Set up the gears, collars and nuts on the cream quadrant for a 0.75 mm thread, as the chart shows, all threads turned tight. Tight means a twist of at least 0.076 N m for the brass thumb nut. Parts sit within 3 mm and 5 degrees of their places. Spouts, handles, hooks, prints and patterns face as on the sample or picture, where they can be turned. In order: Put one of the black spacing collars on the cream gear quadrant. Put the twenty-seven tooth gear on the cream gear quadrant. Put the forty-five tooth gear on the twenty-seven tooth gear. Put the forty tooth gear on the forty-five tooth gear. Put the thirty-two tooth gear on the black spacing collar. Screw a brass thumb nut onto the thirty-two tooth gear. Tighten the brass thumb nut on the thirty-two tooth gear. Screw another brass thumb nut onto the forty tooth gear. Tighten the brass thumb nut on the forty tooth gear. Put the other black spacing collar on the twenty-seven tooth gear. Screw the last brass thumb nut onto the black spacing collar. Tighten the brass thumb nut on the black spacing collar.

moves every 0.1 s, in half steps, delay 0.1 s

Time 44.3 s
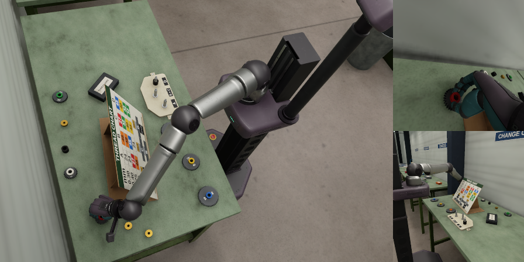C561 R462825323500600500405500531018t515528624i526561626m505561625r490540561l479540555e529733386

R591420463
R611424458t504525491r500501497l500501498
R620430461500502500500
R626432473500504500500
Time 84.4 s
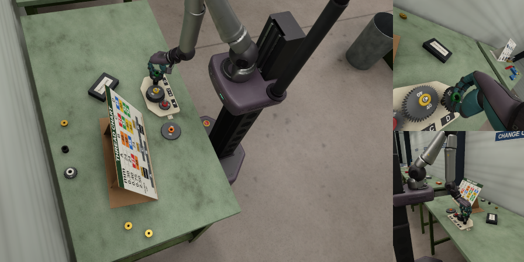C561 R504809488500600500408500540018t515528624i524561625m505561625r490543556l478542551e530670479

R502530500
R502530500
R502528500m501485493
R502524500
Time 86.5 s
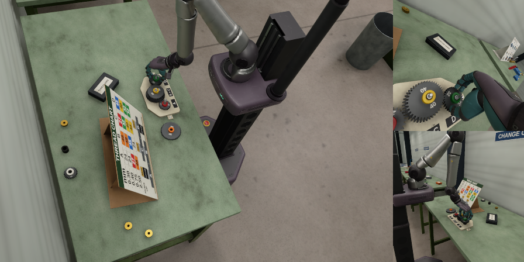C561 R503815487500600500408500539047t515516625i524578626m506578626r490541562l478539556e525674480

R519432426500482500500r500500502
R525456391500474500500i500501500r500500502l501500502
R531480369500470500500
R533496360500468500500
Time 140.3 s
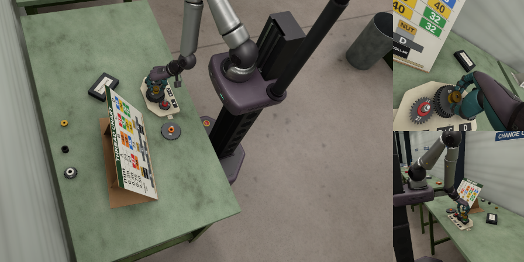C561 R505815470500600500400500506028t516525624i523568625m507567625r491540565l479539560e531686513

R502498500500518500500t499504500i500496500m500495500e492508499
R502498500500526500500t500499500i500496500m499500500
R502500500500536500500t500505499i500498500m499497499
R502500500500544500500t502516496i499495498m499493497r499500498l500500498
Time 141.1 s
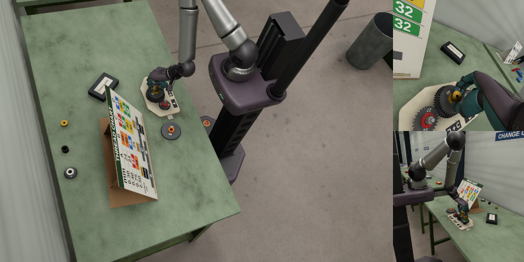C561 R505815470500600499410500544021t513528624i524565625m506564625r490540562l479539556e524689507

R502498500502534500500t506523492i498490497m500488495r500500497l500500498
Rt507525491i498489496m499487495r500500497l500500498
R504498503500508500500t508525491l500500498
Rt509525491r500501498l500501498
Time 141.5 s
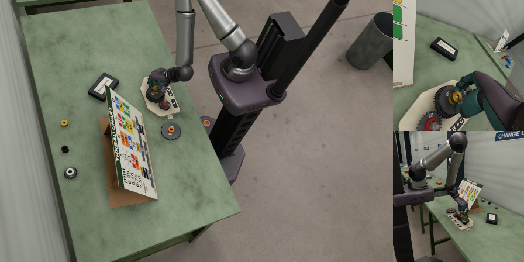C561 R505815470500600500417500556020t511529624i524564625m506564625r490540558l479540553e522691506

Rl500501498
R502498502
R502498502500510500500t510524491r499501499l500501499
R502498502500524500500
R502498502500530500500
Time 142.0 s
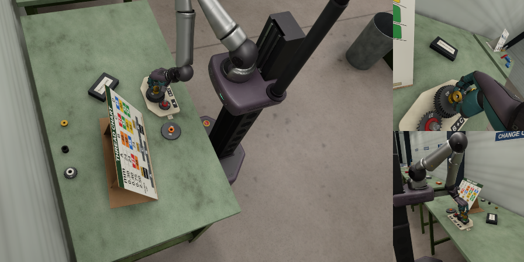C561 R505815470500600500419500558020t512529624i525564625m506564625r490541557l478541551e521691505

R502498502500524500500t511525491i497488496m500486494r500502499
hold
hold
hold
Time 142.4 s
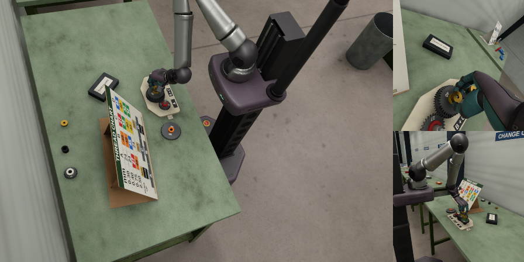C561 R505815470500600500426500567020t512529624i525564625m507565625r490543556l478542551e520692504

Rt513525491
Rt510519494i497491497m499489495
R502500502t503507499i499497500m500496499
R498500502500500500500t500499500i500501500m500501500
R480500497500486500500t500497500i500503500m500503500
R457500490500470500500t500496500i500505500m500505500
R437500499500458502500t503493500i500508500m500509500r500498503l500499501
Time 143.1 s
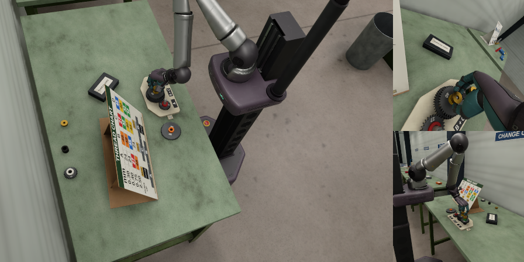C561 R502815469500600500422500563031t509521624i525567625m507568626r490543556l478542551e521691504

R429500514500452502500t506497500m500506500l501498505e530482528
R438500532500452502500t506502499i499504500r500498506l500499504e539480541
R458498543500450500500t503506499l500499503e548480549
R493498541500450500500t500505499l500500502
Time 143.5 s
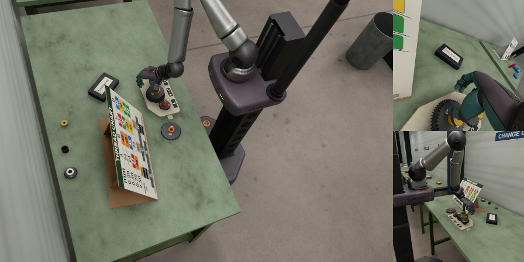C561 R492815473500600500409500541041t517518624i524573625m507574626r490541562l478540555e526688509

R525498531500448500500t499503500r500500502
R553498511500450502500t498501501r500500502l501500502
R566498493500452502500r500500502
R568498471500466500500t498499501r500500502l500500502
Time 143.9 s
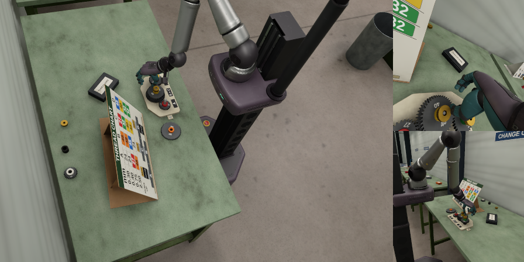C561 R497815476500600500401500513036t515522624i524574625m507574626r490541564l479540558e534686517

R558498458t500497500r500500502e496512509
R537498462l500500501e488512500
Re492510501
R507498493
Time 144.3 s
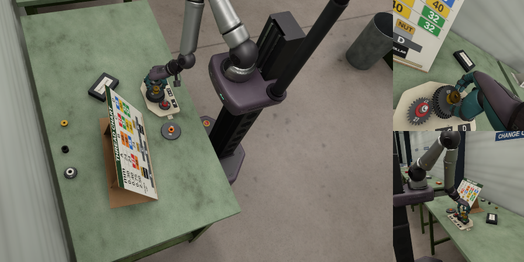C561 R504815470500600500400500505039t515519624i524574625m507574626r490541566l478540559e533688518

hold
Rt500501500
hold
Rt500505500i500496500m499494500
hold
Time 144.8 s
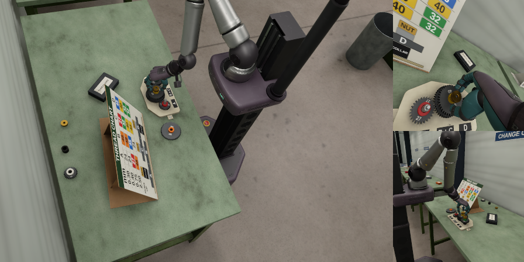C561 R505815470500600500400500505037t515521624i524573625m507572626r490541566l478540559e533688518

R500500500500504500500t500504500i500496500m500494500
R500500500500506500500t500504500i500496500m500494500
R502500498500512500500t500504500i500496500m500494500
R502500498500522500500t500504500i500496500m500494499
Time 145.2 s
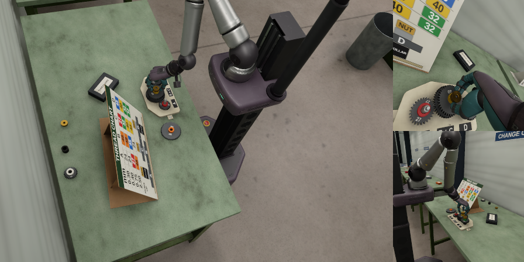C561 R504815470500600500400500508025t515526624i524567625m506565626r490541566l478540559e532688517

R502500498500532502500t500499500i500496500m500499499
R502500498500540500500t501505499i500499500m500496499
R502500498500546500500t502515496i499495498m500492497r500500498l501500498
R502498500500548500500t503524493i498491497m499487495r500500497
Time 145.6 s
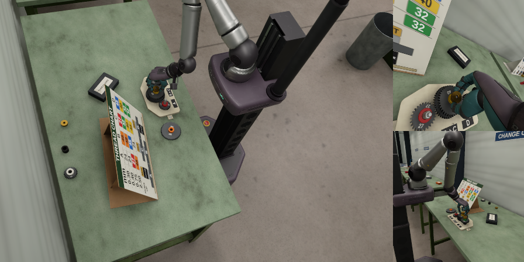C561 R504815470500600500404500528023t514527624i524565625m507565626r490541565l479540559e528690514

R502498500500550500500t504526492i498490497m499485494l501500497e469520478
R502498500500550500500t506525492i499490497r500500497
R502498500500542500500i499490497m499485494r500500497l500500498
Rt508525491r500500497l500500498
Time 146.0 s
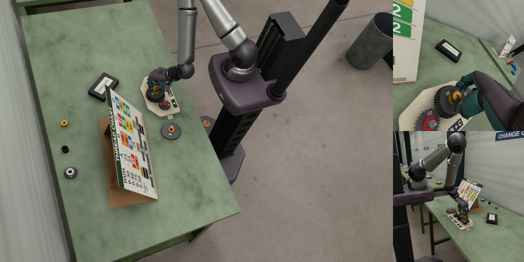C561 R504815470500600499415500553020t511528624i524563625m506564626r490540562l479540556e523693511

Rt509525491r500500497l500501498
hold
Rt511525492m500485493r500501497l500501498
hold
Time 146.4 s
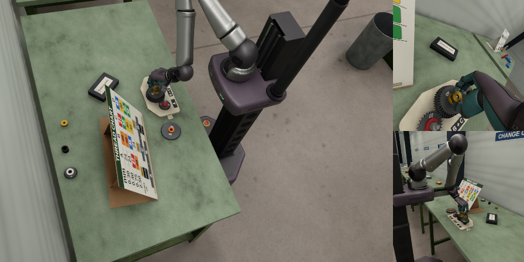C561 R505815470500600500417500557020t511529624i525563625m505564626r490541559l479541553e522694510

Rt508519494i498493498m500488495
Rt502507499i499498500m500496499r500500501l500500501
R502496502t499499500i500501500m500501500
Rt500497500i500503500m500503500r500499501
R502498500500502500500t500496500i500505500m499505500
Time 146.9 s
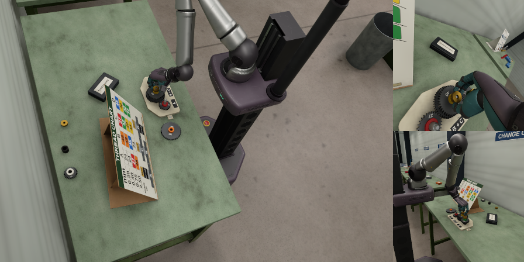C561 R504814470500600500418500557025t510526624i525565625m506565626r490541559l478541553e523693510

R502498500t503494500i500509500m500509500r500499503l500500502
R502496500t504495500i499506500m501506499r500498503
R502484500t503497500i499503500r499501504l501498503
R502474500t502500500r500501504l501498503
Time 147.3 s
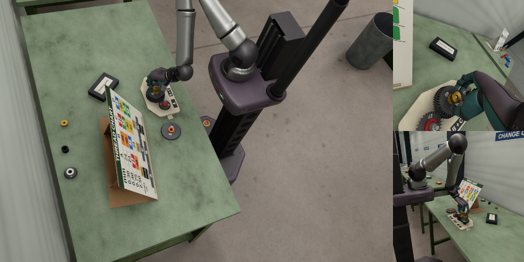C561 R504814470500600500418500557037t514520624i524573625m506573625r490539562l478540556e523692510

R502476498l501499503
Rr500500502l500500502
Rr500500502l500500502
hold
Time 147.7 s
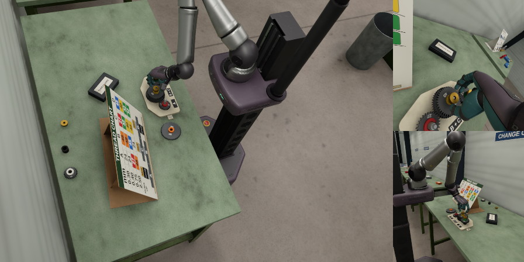C561 R505811470500600500418500557037t514521624i524573625m506573625r490540566l479539559e525689509

hold
R492500486498496502500t500493500i500507500m500506500
R481500472496492501500e492508497
R464502451491488503500i500505500m500505500e485512493
R456504439487484502500e483516493
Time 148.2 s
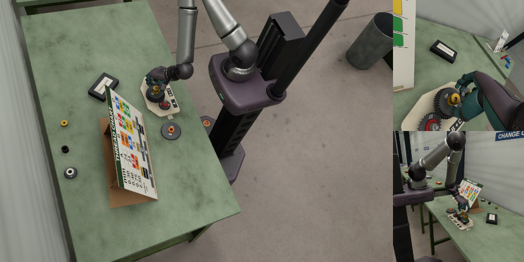C561 R503811467499600498417500555048t514515624i524579625m506578625r490540566l479539560e524690509

R458504440487486502500e481516491
R466504449490488500500e485514491
R479502468
hold
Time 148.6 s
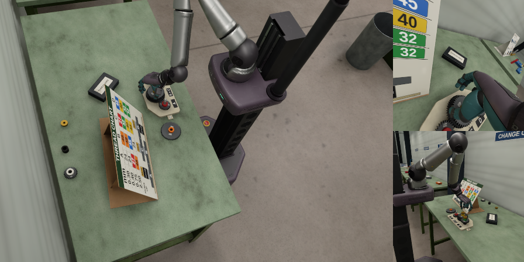C561 R496812458499600492413503549050t514514624i524579625m506579625r490540566l479539560e521692507

hold
R502498498500500502500
hold
R502500500
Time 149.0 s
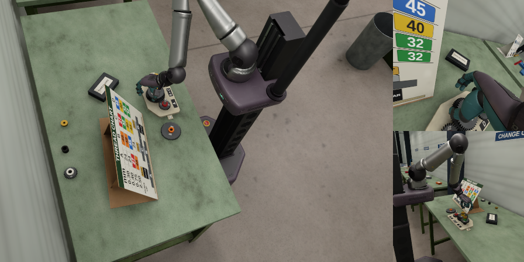C561 R495812457499600491412503548050t514514624i524579625m506579625r490540566l479539560e521693507

hold
hold
B500498501
B500491504
B501480508
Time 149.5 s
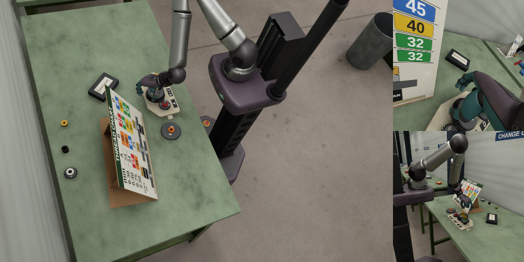C561 R495812457499600492412503548050t514514624i524579625m506579625r490540566l479539560e520693508

B502469512
B503459516
B503451519
B504443522
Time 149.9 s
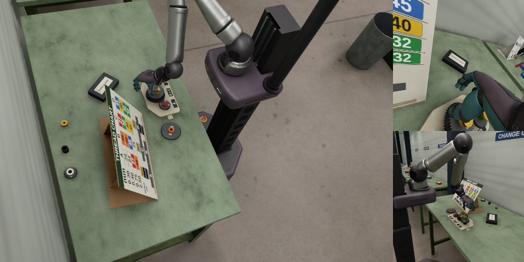C561 R490812465499600491410503544050t514514624i524579625m506579625r490540566l479539560e512693518

B504438524
B505433527
B505431528
B505430528
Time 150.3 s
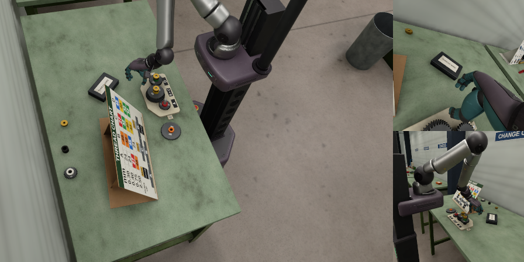C561 R478812481500600491407503538050t514514624i524579625m506579625r490540566l479539560e496693536

B505431527
B505433527
B505437525
B504443523
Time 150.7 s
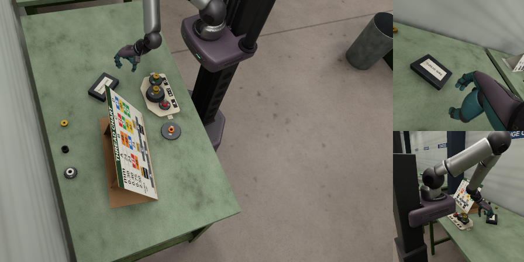C561 R465812497500600491405503530050t514514624i524579625m506579625r490540566l479539560e479693553

B503450520
B503459517
B502468513
B501478508
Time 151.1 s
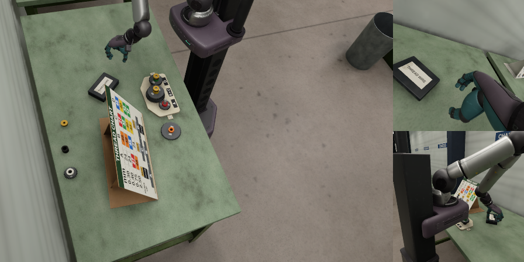C561 R455812508501600491403503525050t514514624i524579625m506579625r490540566l479539560e467693563

B500488504
hold
hold
hold
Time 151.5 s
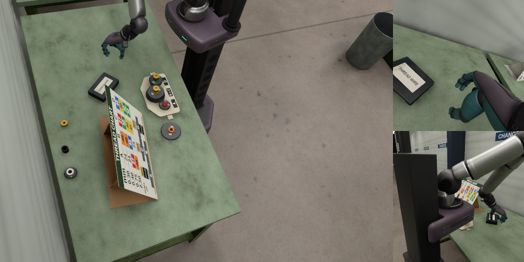C561 R453812510501600491403503524050t514514624i524579625m506579625r490540566l479539560e465693565

hold
hold
hold
hold
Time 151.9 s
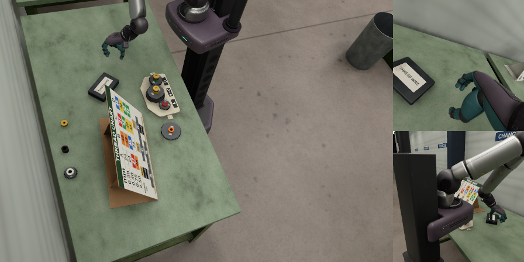C561 R453812510501600491403503524050t514514624i524579625m506579625r490540566l479539560e465693565

hold
Re505484480
Re513460449
Re522442420
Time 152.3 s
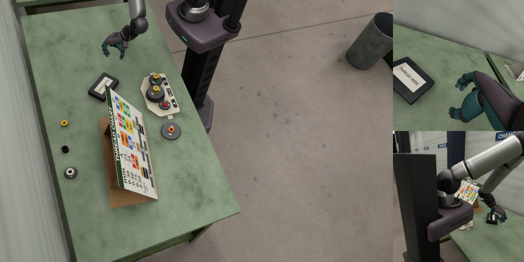C561 R453812510501600491403503524050t514514624i524579625m506579625r490540566l479539560e466691562

Re527436404
R502498501e533440401
Re535446401
Re537454402
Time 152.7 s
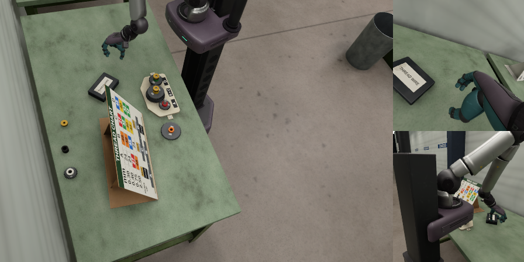C561 R453812510501600491403503524050t514514624i524579625m506579625r490540566l479539560e470681547

Re539460406
Re541468407
Re542474409
Re534482427
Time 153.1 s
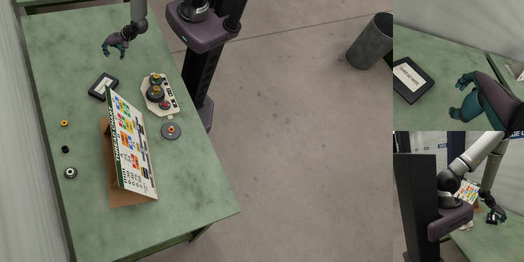C561 R453812510501600491403503524050t514514624i524579625m506579625r490540566l479539560e477675532

hold
hold
hold
hold
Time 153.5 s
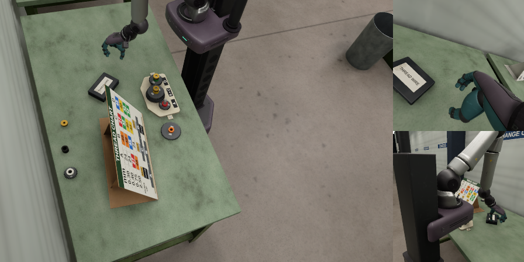C561 R453812510501600491403503524050t514514624i524579625m506579625r490540566l479539560e479674526

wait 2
Rt501496501i499506501m499493497
Rt500487501i496515501m499476484
Rt500479500i494521500m499467465
Rt500479498i494519498m500475458
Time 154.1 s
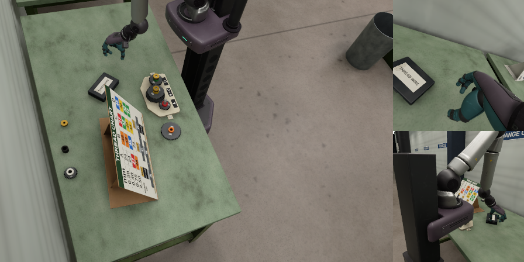C561 R453812510501600491403503524058t515501625i520595626m505554607r490540566l479539560e479674526

Ri495511497m501489469
Rm501499487
Rm501500494
hold
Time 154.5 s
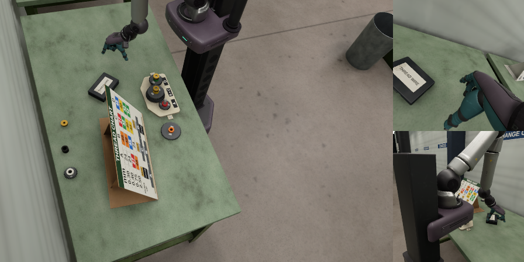C561 R453812510501600491403503524070t515488623i515603625m506544576r490540566l479539560e479674526

R497500497t500507501i499492501
R488500479496496500500t500511501i499488501
R470500455492490498500t500515501i500490500
R450502426487484499500t500512500
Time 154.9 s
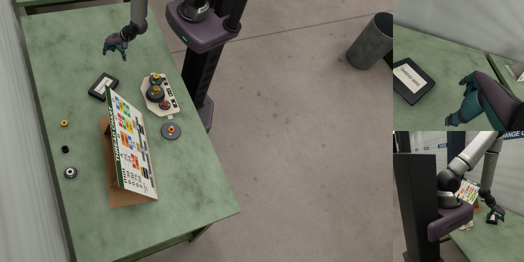C561 R451812507501599490402503522053t515499624i515591626m507544574r490540566l479539560e479674526

R436504404483480499500t500512500i500493499
R426504388480476500500t500504500i500497500
R423504381478474499500t500501500i500499500
R422502378477474498500t500503500i500497500
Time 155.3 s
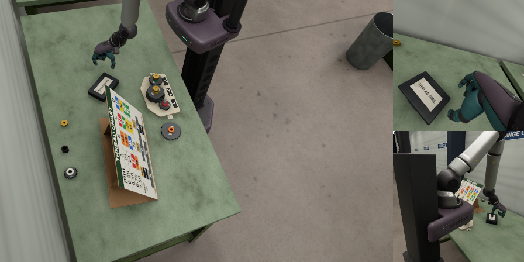C561 R440813489504598480401506509042t515508625i515587626m507544574r490540566l479539560e476678524

R426504375477474498500t501514499i501486499m500500498r500500498l500500498
R428504374476474500500t500503500i500496500m499500500r499500500l501500500
R435504370476476500500m500500501l500500501
R440504368476476500500r500500501l500500501
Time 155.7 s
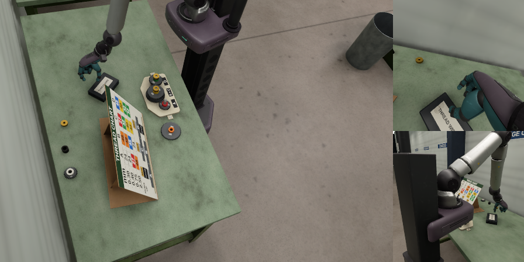C561 R428814468509595469400507494033t515514624i515581625m506544574r490540566l479539559e470685523

R446504365477474498500i500501500
R454504362478474499500
R459504360478474499500
R466504359476476500500
